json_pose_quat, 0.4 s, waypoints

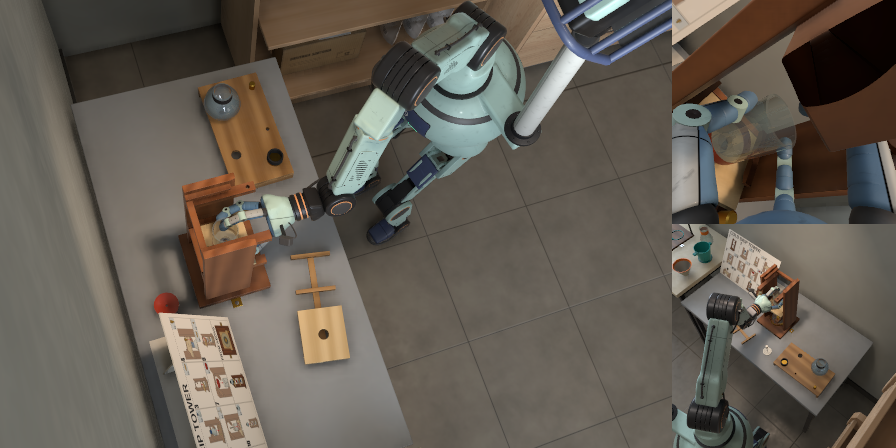R 660 108 268, 97 -21 -15, -11 -86 49, 53, tips 0 -38 147, 22 13 144, -34 20 147. Base. Camera 938 578 1945, -28 -21 -94, -85 51 14
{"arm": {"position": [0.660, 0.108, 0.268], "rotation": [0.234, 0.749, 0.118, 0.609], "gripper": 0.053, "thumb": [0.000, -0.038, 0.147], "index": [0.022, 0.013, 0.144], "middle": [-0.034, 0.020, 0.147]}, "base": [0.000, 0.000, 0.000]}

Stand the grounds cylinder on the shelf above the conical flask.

{"arm": {"position": [0.660, 0.108, 0.259], "rotation": [0.234, 0.748, 0.118, 0.609], "gripper": 0.037, "thumb": [0.000, -0.028, 0.145], "middle": [-0.023, 0.007, 0.143]}}
